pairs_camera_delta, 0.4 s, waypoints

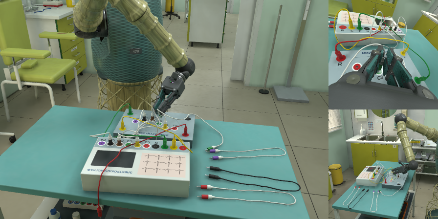R -18 -5 1146, -47 77 -44, -85 -26 45, 12. Camera 664, 2 -88 -48

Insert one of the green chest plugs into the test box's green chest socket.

position x=-10 y=+9 z=-11 rotation rx=-0.2 ry=-0.1 rz=+0.0 grip=-12
